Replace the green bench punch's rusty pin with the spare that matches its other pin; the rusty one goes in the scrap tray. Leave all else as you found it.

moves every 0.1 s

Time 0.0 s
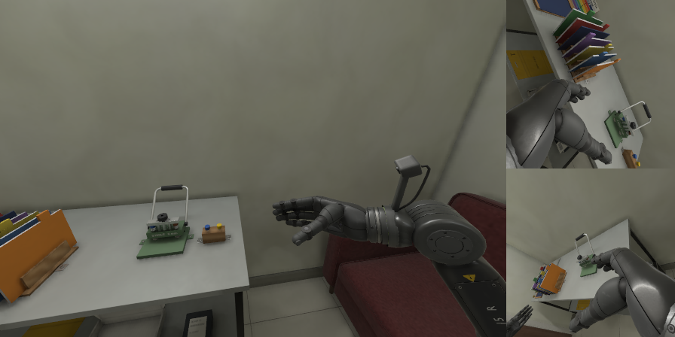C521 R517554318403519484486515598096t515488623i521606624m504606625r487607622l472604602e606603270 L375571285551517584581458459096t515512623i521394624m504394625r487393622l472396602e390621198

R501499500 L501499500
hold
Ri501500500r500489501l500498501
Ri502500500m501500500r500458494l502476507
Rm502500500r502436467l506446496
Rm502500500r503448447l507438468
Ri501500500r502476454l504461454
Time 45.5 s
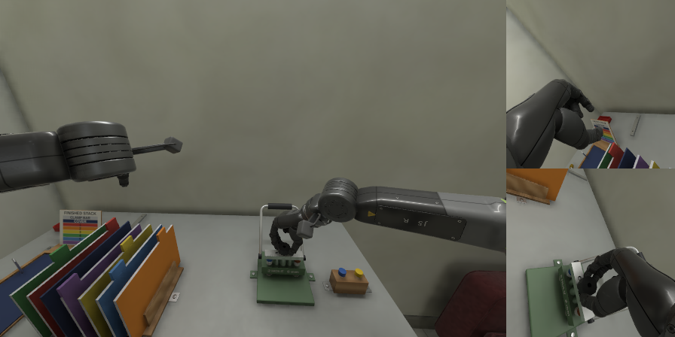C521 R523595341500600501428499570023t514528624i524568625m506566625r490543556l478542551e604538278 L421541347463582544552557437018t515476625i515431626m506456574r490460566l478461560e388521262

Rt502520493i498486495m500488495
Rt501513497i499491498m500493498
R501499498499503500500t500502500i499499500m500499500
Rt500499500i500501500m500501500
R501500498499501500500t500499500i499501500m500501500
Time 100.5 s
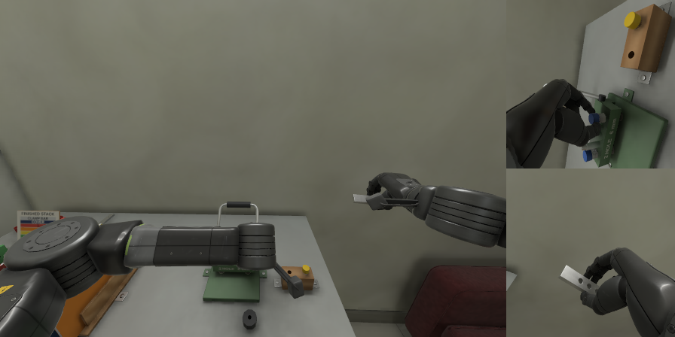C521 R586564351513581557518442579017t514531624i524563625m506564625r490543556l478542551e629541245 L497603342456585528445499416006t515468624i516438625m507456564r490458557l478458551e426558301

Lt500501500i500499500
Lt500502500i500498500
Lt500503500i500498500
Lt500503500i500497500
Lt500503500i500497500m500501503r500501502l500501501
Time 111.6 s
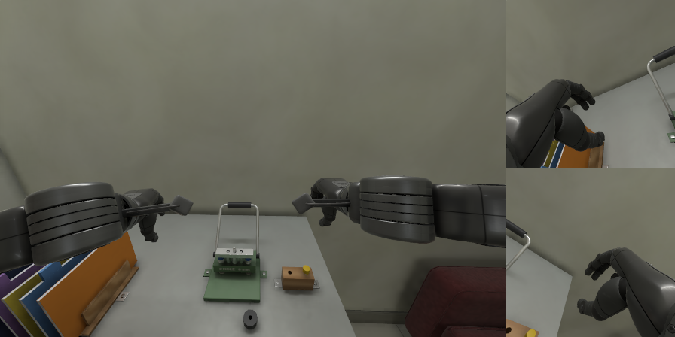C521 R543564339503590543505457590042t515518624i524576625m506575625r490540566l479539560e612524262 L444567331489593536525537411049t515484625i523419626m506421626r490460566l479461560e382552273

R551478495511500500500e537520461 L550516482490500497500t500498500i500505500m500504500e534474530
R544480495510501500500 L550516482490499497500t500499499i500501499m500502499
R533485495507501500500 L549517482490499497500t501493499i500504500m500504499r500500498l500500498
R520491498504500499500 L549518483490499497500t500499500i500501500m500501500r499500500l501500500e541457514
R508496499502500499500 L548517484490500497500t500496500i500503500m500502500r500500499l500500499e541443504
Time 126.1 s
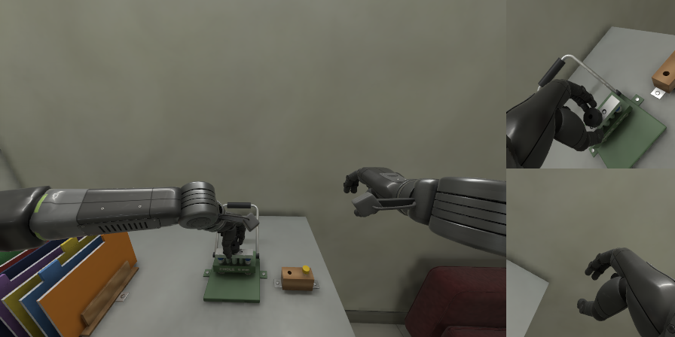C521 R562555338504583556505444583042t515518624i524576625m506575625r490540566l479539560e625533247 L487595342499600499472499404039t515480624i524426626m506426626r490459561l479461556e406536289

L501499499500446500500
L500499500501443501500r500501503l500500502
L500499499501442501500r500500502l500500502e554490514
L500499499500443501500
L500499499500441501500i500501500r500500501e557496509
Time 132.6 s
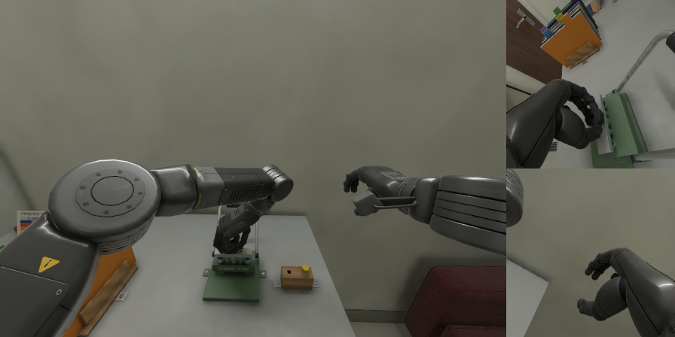C521 R562555337504583556505444583042t515518624i524576625m506575625r490540566l479539560e625532246 L487595342499600499600501507022t516471623i526433625m504436624r490460563l479461557e456531296

L499498499500558499500t505456475i495526489r500500497l501499498
L499498499500558499500t505459479i494523491m501518492r500500497l500500498
L499499499500557499500t504466485i496520493m501514494r500500497l500500498
L499499499500556499500t502472489i500518495m502511496r500500497l500500498
L500499499499557500500t501476491i499516495m502509496l500499498e451497491
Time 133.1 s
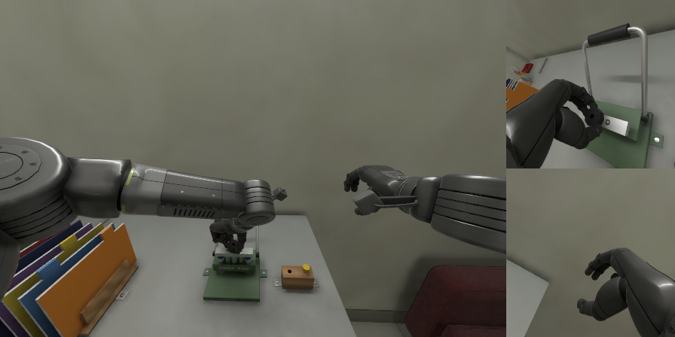C521 R562554337504583556505444583042t515518624i524576625m506575625r490540566l479539560e625532247 L487594342499600500559500419023t516471624i524432625m505435624r491460559l479460554e434524293

L500499499499557500500t500480493i498513496m501508497r500499497l500499498
L501499499499558499500t500483495i498512497m501506498l500499498e447508488
L500499498499557498500m500507497
L500499498499553499500t502482494i498513496m501508497r499499499l500499499
L500499498500550499500t503478492i498515495m500511496e466522493
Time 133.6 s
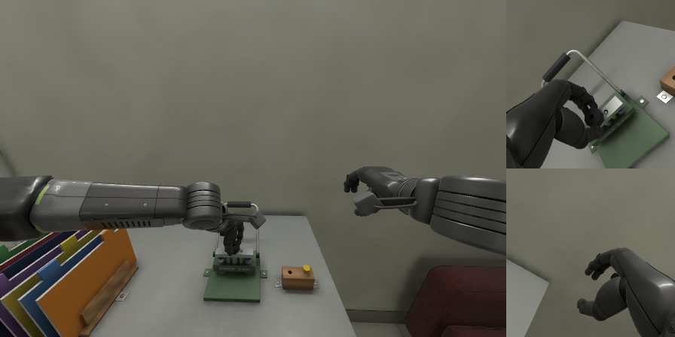C521 R562555337504583556505444583042t515518624i524576625m506575625r490540566l479539560e626532246 L487595342498600500467499406024t514472624i524432625m506433624r490459557l478459551e410530287

L501499498499546499500t504472489i497519494m500514495r499498499
L501499497499544499500t505465484i497522492m500517493
L501499498499542499500t505466485i497521493m500516493e488535506
L501499497499530499500t502484495i499509497m500507497
L501499497498515499500t500501500i499499500m500499500r500501500
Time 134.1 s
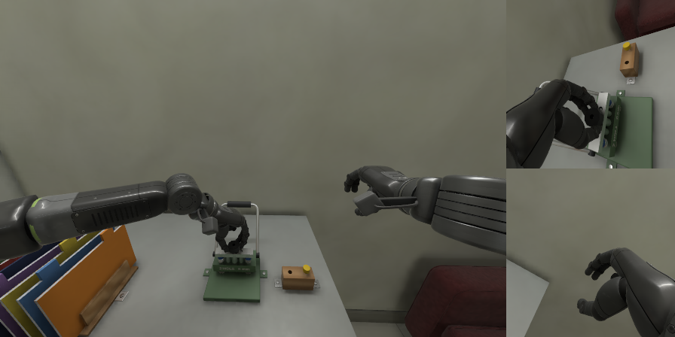C521 R562555337504583556505444583042t515518624i524576625m506575625r490540566l479539560e626532246 L487595342499600501416500446024t513472624i525432625m505434624r490457556l478458551e401543287

Lt500501500i499498500
Lt501502500i500498500m500498500
Lt501502500i500498500m500498500
Lt501503500i500496500m500497500
Lt501503500i500498500m500497500
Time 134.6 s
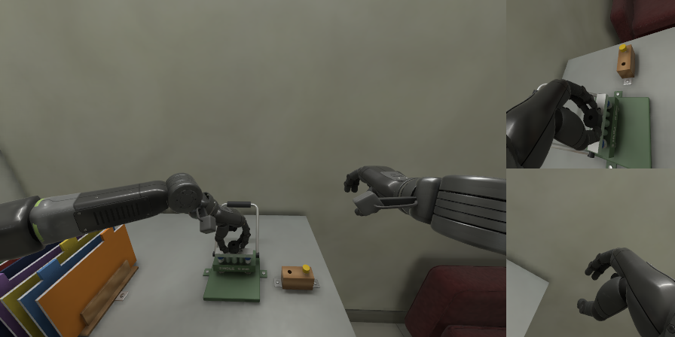C521 R562555337504583556505444583042t515518624i524576625m506575625r490540566l479539560e625532246 L487595342499600500415499447032t513476624i524428625m505429625r490458556l478458551e401544288

hold
L499499499500499500500t501502500r500500503l500501501
L499499499500487500500t501502500i500499500m501499500r500501504l500501503
L500499499500471500500r500501508l500501503
L500498499500461501500i499499500r500501506l501502506
L500498499501456501500e514486504
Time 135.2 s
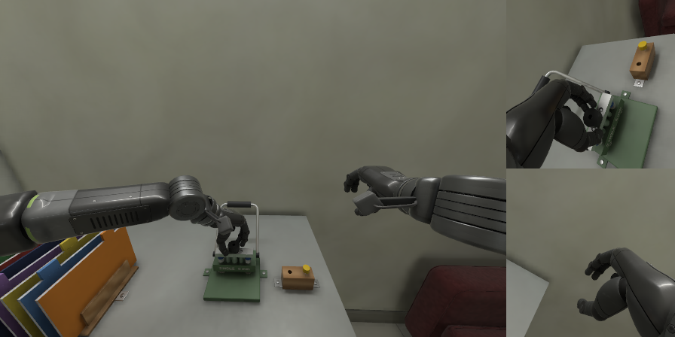C521 R562555337504583556505444583042t515518624i524576625m506575625r490540566l479539560e626532246 L487595342499600499437498423037t515479624i524427625m506427625r490460563l478460555e402538287

L501499499501454500500r500500502l500500503
L501500499501450500500r500500502l500500502
L501499499500446500500t500501501
L501498500500443500500e549485514
L500499500501442501500
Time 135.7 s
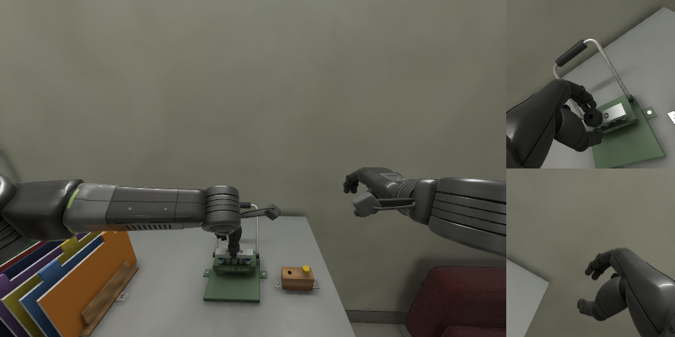C521 R562555337504583556505444583042t515518624i524576625m506575625r490540566l479539560e625533247 L487595342500600499510499400038t514480624i523427625m506427625r490460566l478461559e418532293

L500499499500441501500e558488510
L500499498500441501500
L500498499500441501500
L500500499500442500500e547514509
L499500499500443500500e546511505
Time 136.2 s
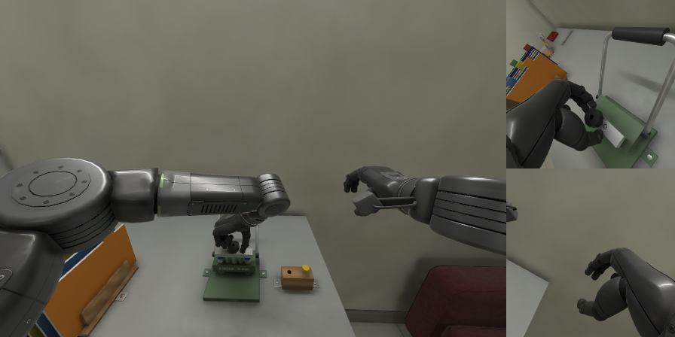C521 R562555337504583556505444583042t515518624i524576625m506575625r490540566l479539560e625532247 L487595342499600500594500466038t514480625i523427625m506427625r490460566l478461559e443532297

L499499499500443500500t501499500
L499499499500447501500t501494500i500504501m500504501e538512500
L499501499500454501500e537506496
L499499500501460501500t500494500i500505500m500504500e537499492
L499497499501472499500t500495500i500506500m500506500e527499495
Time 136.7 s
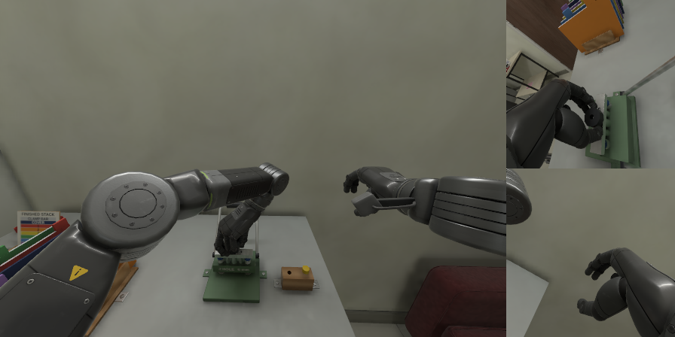C521 R562555337504583556505444583042t515518624i524576625m506575625r490540566l479539560e625532247 L487595342498600499586502550030t515475625i523430626m506431626r490460566l478461559e463535296

Lt501488497i500508498m500506498r500500499
L498498499500511499500t504468488i498518495m500515494r500500497l501499498e496495500
L498500498499536500500t507455476i497525489m499522488e481491502
L499499498499551500500t506461482i497521492m499517492r500500497l501499497e465491503
L499498499500556499500t504467486i497520493m500515494r500500497e461489502
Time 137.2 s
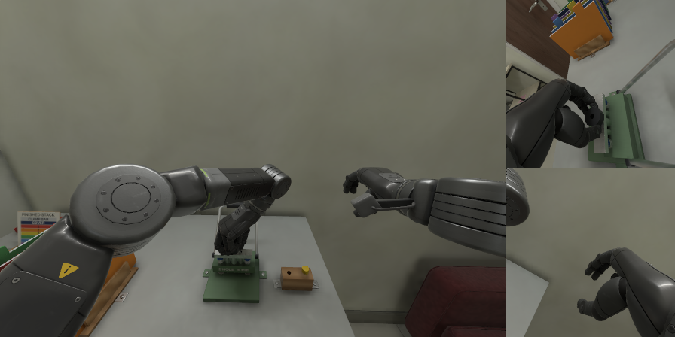C521 R561555337504583556505444583042t515518624i524576625m506575625r490540566l479539560e625532247 L487595343499600499597502523023t515471624i525433625m505434624r490460563l479460557e458532296

L499498499500558499500t504467486m500515494l500500498
L499498499500557499500t503470488i497519495m500514495r500500497l500500498
L499498500500558499500t503474491i497516496m500512496l500500498
L499498500500558499500t503478493i497514496m500510496r500499497l500499498e454488491
L500499499500557499500t502484495i498511497m501507497r500499497l500499498
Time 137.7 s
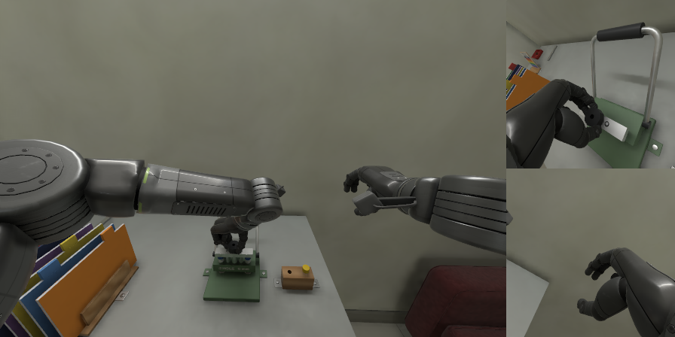C521 R562555337504583556505444583042t515518624i524576625m506575625r490540566l479539560e625532247 L487595342499600499571500429024t515472624i524432626m506434625r490460559l479460554e436524293

L500499499500557499500t502486497i499510498m500506498l500499498e450501490
L500499499499558499500t501490498i499508498m501504499r500499498l500499498
L500499499499558499500t502487496i499510497m500506498e448513488
L500499498500555499500t502486496r500499499
L500499498500550499500r500499499
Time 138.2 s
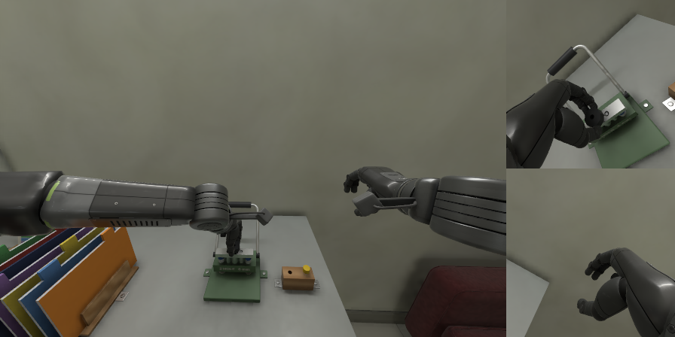C521 R562555337504583556505444583042t515518624i524576625m506575625r490540566l479539560e626532246 L487595342499600499480499402025t514473624i524432626m506433625r490458556l478458551e411528288

L501499498499547499500t503481495i499513497m500509497
L501499498499544499500t503474491i498517495m500512495
L501499498499543499500t504472490m500513495r499499500
L501499498499535499500t502484496i499509498m500507498e493532507
L501499497499520499500t500499500i500501500m500501500r500501500
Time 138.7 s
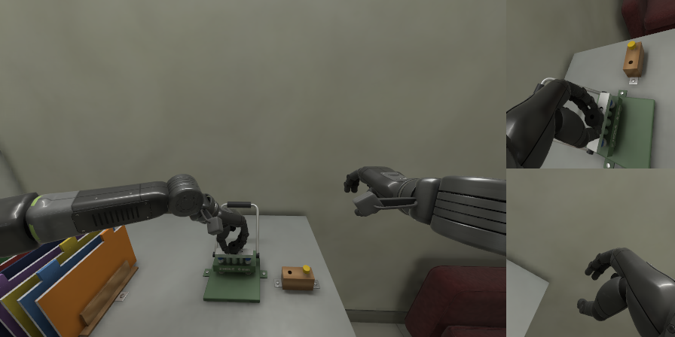C521 R562555337504583556505444583042t515518624i524576625m506575625r490540566l479539560e626532246 L487595342499600500418499442024t514473624i524433626m506434625r490457556l478458551e401542287

Lt500501500i500499500m500498500r501501500
Lt500502500i500498500m500498500
L500500497499492500500t501502500i500497500m500498500
L500500498499476500500t501502500i500497500m500498500
L500500499499463501500t501505500i500496500m500495500r500501502l500501501
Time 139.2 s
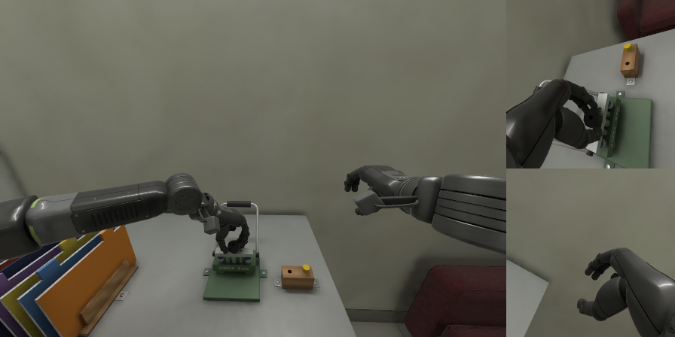C521 R562554337504583556505444583042t515518624i524576625m506575625r490540566l479539560e625532246 L487594342499600500423499437031t514476625i524429626m505430626r491458556l478458551e401542287

L500499499500457501500m501495500r499501506l501502505
L500499499501454500500t501503500r499501505l500501504e518487506
L500499499501453500500m501499500l501502504
L501499500500449500500m500501500r500500502l501502503
L501498500500444500500r500500502l501501503e547483514
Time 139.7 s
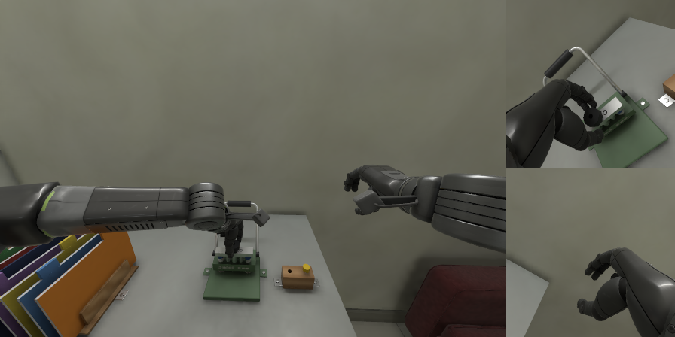C521 R562554337504583556505444583042t515518624i524576625m506575625r490540566l479539560e625532246 L487594342499600499492499400039t515480625i524426626m507426626r490460562l479461556e411533290

L501499499500442501500r500500502l500500503
L500499499500441501500r500500502e556491513
L500500499500442501500r500500502e557496511
L500499499500442501500r500500502e554500508
L500500499500442501500
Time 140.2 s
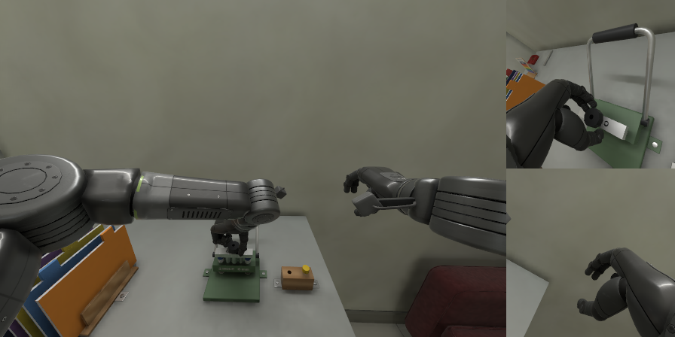C521 R562555337504583555505444583042t515518624i524576625m506575625r490540566l479539560e625532247 L487595342499600499580500440039t515480625i524426626m506426626r490460565l478461559e437530296

L500499499500442501500e546513506
L499499499501443500500e541515505
L499499499501445500500t500495500i499506500m500505500e538514503
L498500499500451501500t500494500i499507500m500506500e536509498
L498500500500458501500t500494500i500507500m500506500e537502494
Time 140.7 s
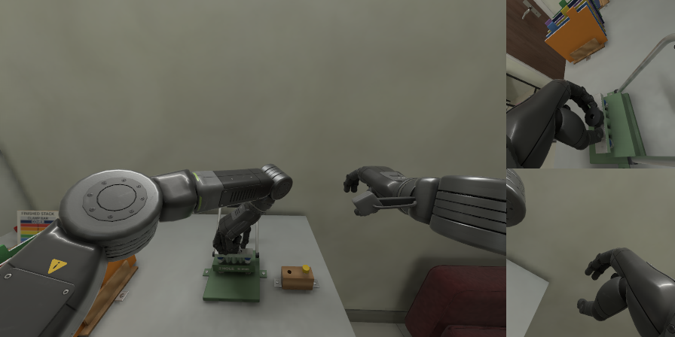C521 R562555337504583555505444583042t515518624i524576625m506575625r490540566l479539560e625532247 L487595342499600499594502533031t515477625i524430626m506430626r490460566l478461559e457536297

L499497500501466500500t500495500i500505500m500505500e533498493
L500498499501481499500t502484496i499509497m500507497r500500499
L500498499t505466487i497518494m499515493r500500497l501500498
Lt506460481i497523491m499519490
Lt505468486i497519493m499515493r500500497l501499497
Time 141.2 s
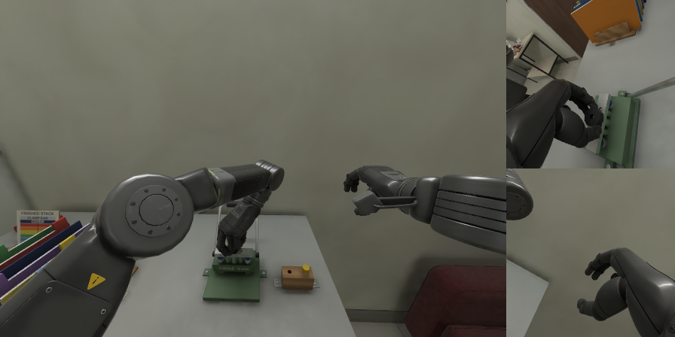C521 R562555337504583556505444583042t515518624i524576625m506575625r490540566l479539560e625532246 L488595342499600499580501560023t514472624i524432626m506434625r490460563l479461558e465535295

Lt504470488i497520493m500515494r500500497
Lt504474490i497518495m500514495l501500498
Lt504478493i498516496m500511496r500500497l500500498
L499497498t503481494i498514496m500510497l500500498
Lt502484496i498512497m500508498r500499497l500500498
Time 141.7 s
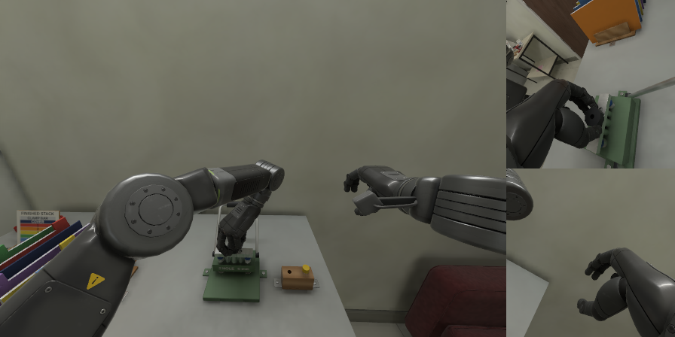C521 R562555337504583556505444583042t515518624i524576625m506575625r490540566l479539560e625532246 L487595342499600499580501560024t515472624i524433626m506434625r490460559l479460554e465535295

Lt502488497i498510497m500506498r500499497l500499498
L499497499t502491498i498508498m500504498l500499498
Lt502493498i499507498m500503498r500499498
L499498499500501500500t502491498i499508498l500499499
L498498498500518500500t502488497i499510497m500505498r499498499e492493500
L498498498500539500500t502482495i498513496m500508497e476487500
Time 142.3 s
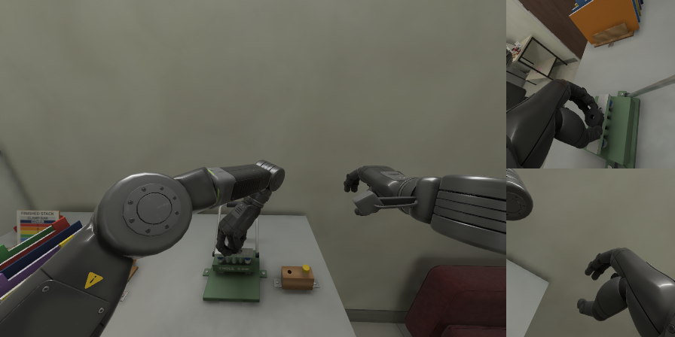C521 R562555337504583556505444583042t515518624i524576625m506575625r490540566l479539560e625532246 L487595342499600499581501558025t515474624i524432626m506434625r490458556l478459552e464534295

L498498498500554499500t503475492i498516495m500511496e463488503
L499498499500557499500t502474491e460489501
L499498499500558499500
L500497499500557500500t502476492
L500498499500557500500t502478493i497515496m500509497
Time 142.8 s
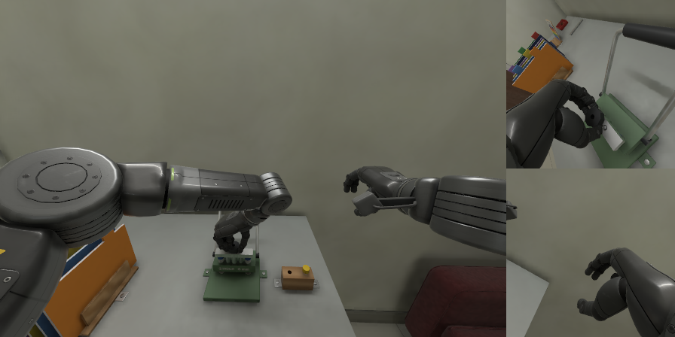C521 R562555337504583556505444583042t515518624i524576625m506575625r490540566l479539560e625532247 L487595342499600499592500460024t516473624i525433626m506435625r490457556l478458551e444527295

L500498499500558499500t502480494i497514496m500508497l500500499
L500498499500557499500t502482495i498513497m500507498
L500498498499557499500t502484496i498512497m500506498e446503489
L500498498499557499500t501486496i498511497
L501498498499557499500t501488497i498510497m500505498e449515488
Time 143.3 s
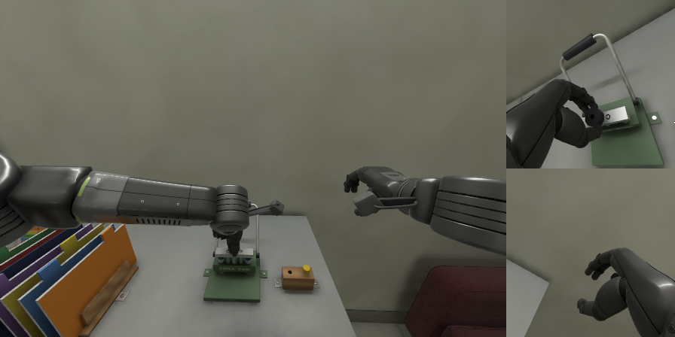C521 R562555337504583556505444583042t515518624i524576625m506575625r490540566l479539560e626532246 L487595342499600499514499401025t515473624i524432626m506434625r489457556l478458551e419527290

L500498498500553499500t501490497m500505498
L500498497499550499500i499509498
L500498497499546499500t502489497i499511497e474522495
L501499498499544499500t502485496i498514496m500509497
L501499498499543499500t503481494i498516495m500511496e488534505
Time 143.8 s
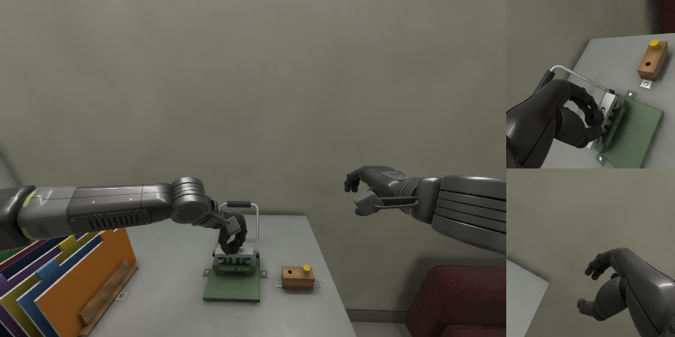C521 R562555337504583556505444583042t515518624i524576625m506575625r490540566l479539560e626532246 L487595342498600500434499425025t515472624i524432626m506433626r489457556l478458551e402537286

L501498497498533498500t501491498i499507499m500505499
L500498497498517498500t501500500i500499500m500499500
Lt500501500i500498500m500498500
L501499496499500500500t501502500i500498500m500498500
L500500497499489500500t501502500i500498500m500498500
